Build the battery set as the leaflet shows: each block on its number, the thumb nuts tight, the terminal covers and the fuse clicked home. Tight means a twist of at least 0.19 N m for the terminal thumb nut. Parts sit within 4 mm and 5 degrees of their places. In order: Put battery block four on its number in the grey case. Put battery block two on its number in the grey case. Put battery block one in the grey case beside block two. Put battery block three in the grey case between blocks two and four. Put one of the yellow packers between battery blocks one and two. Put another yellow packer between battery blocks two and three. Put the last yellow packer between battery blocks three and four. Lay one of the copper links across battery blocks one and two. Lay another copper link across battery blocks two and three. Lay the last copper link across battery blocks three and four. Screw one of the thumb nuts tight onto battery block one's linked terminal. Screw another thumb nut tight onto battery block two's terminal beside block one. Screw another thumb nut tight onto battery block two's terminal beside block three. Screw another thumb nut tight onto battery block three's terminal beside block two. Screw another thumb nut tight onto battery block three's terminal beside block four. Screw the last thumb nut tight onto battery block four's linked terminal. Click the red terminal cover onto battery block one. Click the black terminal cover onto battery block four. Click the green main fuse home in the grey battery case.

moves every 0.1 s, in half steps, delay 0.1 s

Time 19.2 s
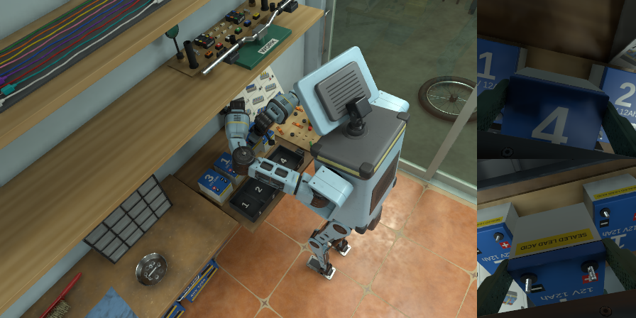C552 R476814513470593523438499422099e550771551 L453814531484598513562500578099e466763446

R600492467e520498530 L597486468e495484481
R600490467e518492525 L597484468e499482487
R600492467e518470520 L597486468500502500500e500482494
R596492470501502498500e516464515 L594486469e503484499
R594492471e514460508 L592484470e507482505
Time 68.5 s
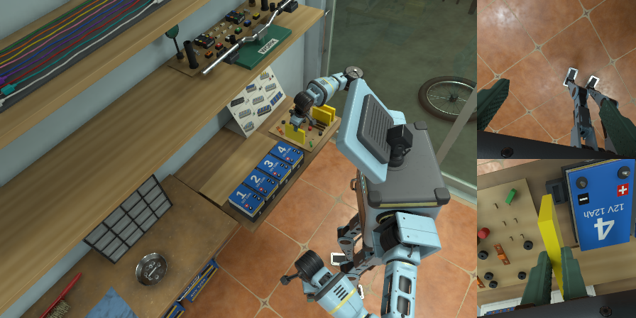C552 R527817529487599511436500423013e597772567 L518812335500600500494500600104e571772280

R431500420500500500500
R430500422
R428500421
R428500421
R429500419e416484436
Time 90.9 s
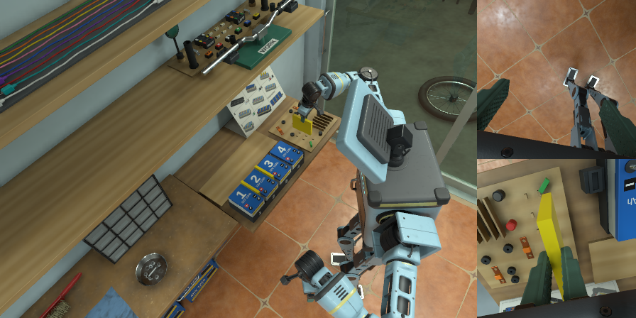C552 R539817545487599511435500424013e618777568 L518812335500600500494500600104e571772280

R426500421
R428498421
R429498419e393480476
R428500421e396478469
R426498421
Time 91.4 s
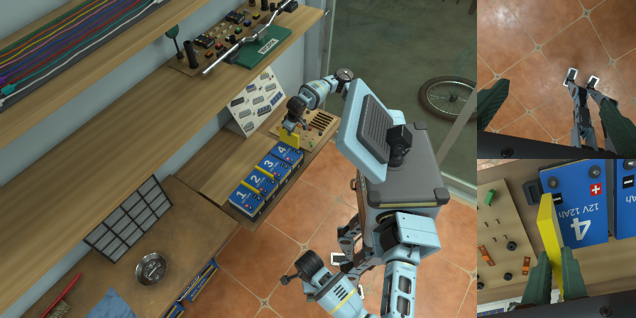C552 R521817525487599511435500424013e589772565 L518812335500600500494500600104e571772280

R431498425
R443500438
R460500456
R479500476500500500500
hold
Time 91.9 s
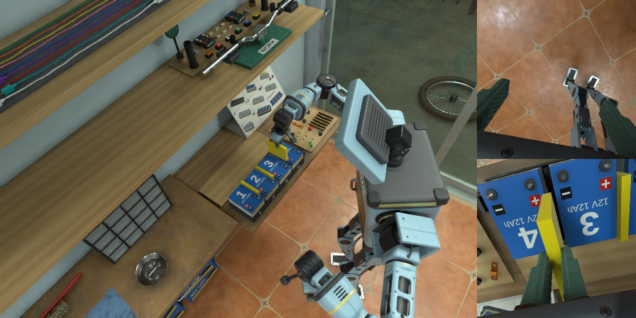C552 R503817506487599510436500424013e566769555 L518812335500600500494500600104e571772280

hold
hold
R499512502501500503500
R498524504
R498524504
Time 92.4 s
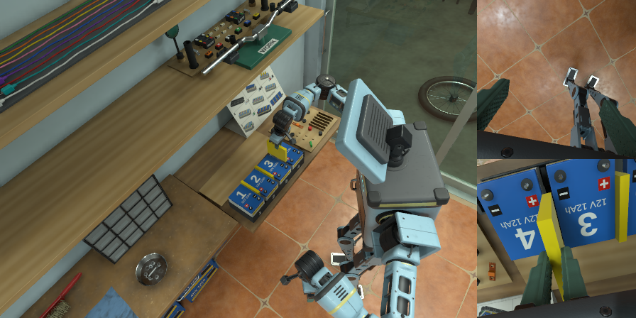C552 R503819507486598511435499424013e565770554 L518812335500600500494500600104e571772280

R499522502
R500534500
R501550498
R500566500e500520500
R500574500e500522500
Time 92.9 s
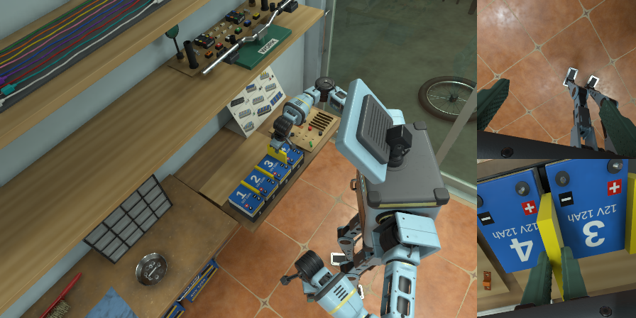C552 R503829507486598511435499424013e565774554 L518812335500600500494500600104e571772280

R500564500e498520499
R500546500
R500528500
R500518500
R500510500
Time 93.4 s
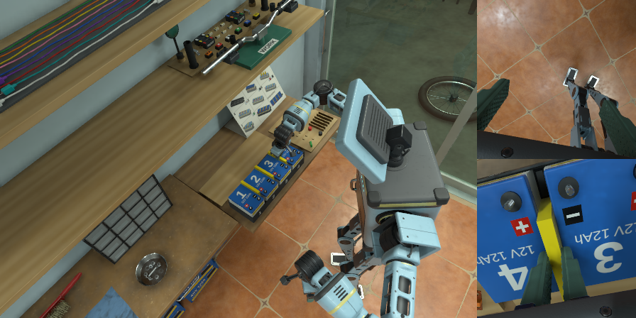C552 R503842507486598511436499424013e565779554 L518812335500600500494500600104e571772280

R500508500
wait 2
R500506500
R500502500
hold
R500502500500500500512
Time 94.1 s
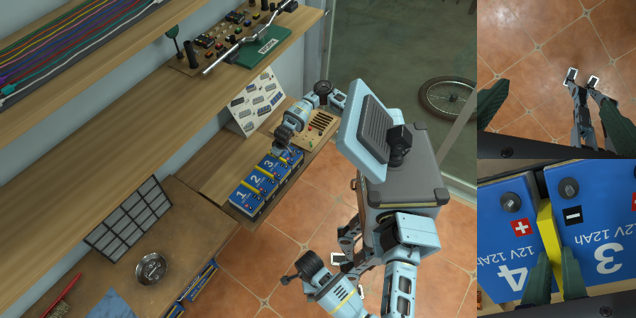C552 R503842507486598511435500424013e565779554 L518813335500600500494500600104e571772280

hold
hold
hold
R502498501
R500478504500498500500
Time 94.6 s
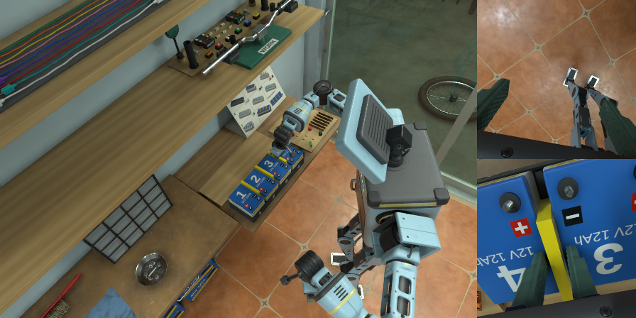C552 R503843507486598511435500424024e565779554 L518812335500600500494500600104e571772280

R501456513500494500506
R505458545500480496500
R508476581501462492500
R509490601500454489500
R510498603500454489500
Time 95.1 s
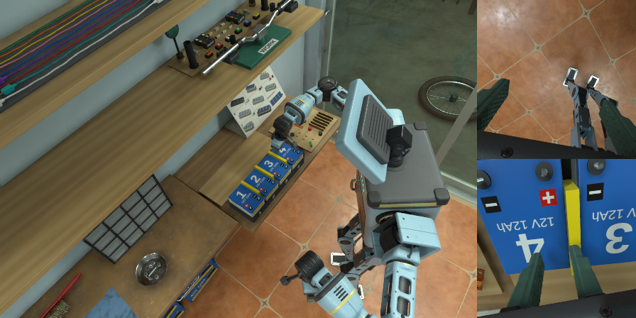C552 R504835517487599510449502414031e572776558 L518812335500600500494500600104e571772280

R510502603500452489500e548496520
R509504601499450491500e541496517
R509510601499450491500e534500512
R511524601499452491500
R508528598500454496500
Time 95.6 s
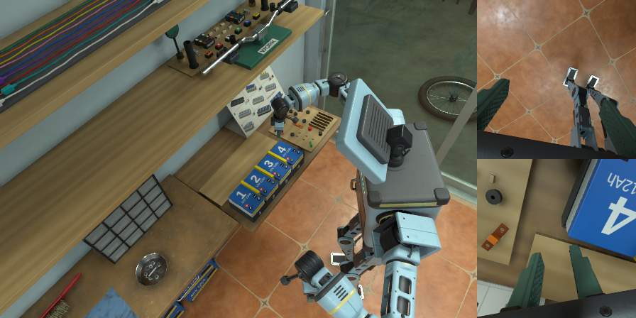C552 R507836545495600504491504400031e584777563 L518813335500600500494500600104e571772280

R510546593499456493500
R507552585498458495500
R505558578497462497500
R506554561499470497500
R503540540501480498500
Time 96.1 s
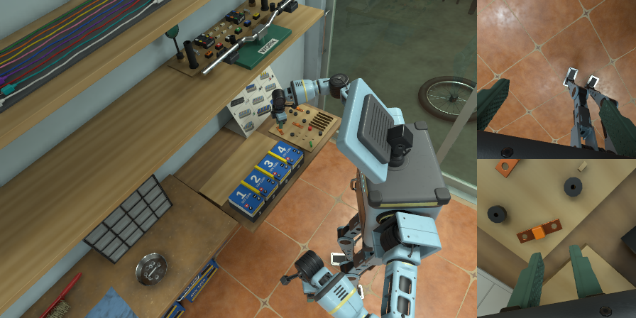C552 R510848570499600500531500405031e586780564 L518812335500600500494500600104e572771280

R502520520501490498500
hold
R498500499
hold
R500504500
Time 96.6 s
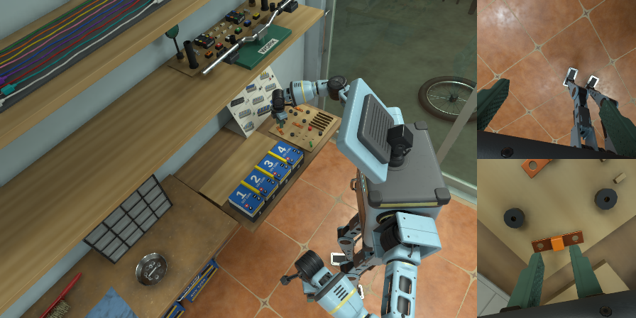C552 R510853575500600500540500408031e584782563 L518812335500600500494500600104e572771280

R501518498
R499532497
R499540497e493506497
R499540497e493506497
R498532499e497508497
